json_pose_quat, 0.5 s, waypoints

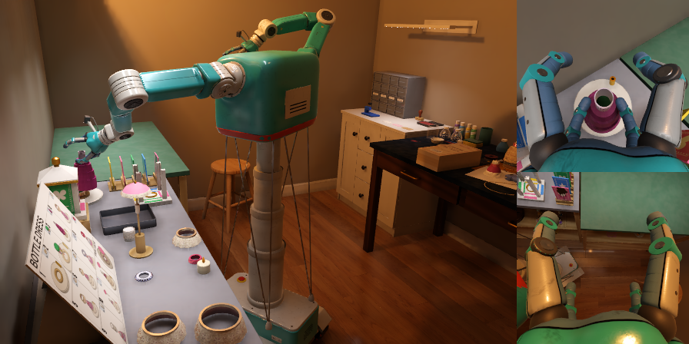R 310 -188 464, 49 48 -73, 35 -87 -34, 126, tips 0 -73 123, 72 0 123, 0 72 123, -72 0 123. L 489 531 189, 81 32 -50, 59 -54 61, 76, tips 0 56 123, 56 0 123, 0 -33 124, -35 0 125. Base. Camera -896 1397 664, 53 -78 -34, -83 -56 1
{"right": {"position": [0.310, -0.188, 0.464], "rotation": [0.221, -0.923, -0.119, -0.292], "gripper": 0.126, "thumb": [0.000, -0.073, 0.123], "index": [0.072, 0.000, 0.123], "middle": [0.000, 0.072, 0.123], "ring": [-0.072, 0.000, 0.123]}, "left": {"position": [0.489, 0.531, 0.189], "rotation": [0.098, 0.725, 0.472, 0.492], "gripper": 0.076, "thumb": [0.000, 0.056, 0.123], "index": [0.056, 0.000, 0.123], "middle": [0.000, -0.033, 0.124], "ring": [-0.035, 0.000, 0.125]}, "base": [0.000, 0.000, 0.000]}

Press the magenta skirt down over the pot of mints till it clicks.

{"left": {"position": [0.488, 0.532, 0.190], "gripper": 0.061, "thumb": [0.000, 0.055, 0.123], "middle": [0.000, -0.029, 0.124], "ring": [-0.030, 0.000, 0.124]}}
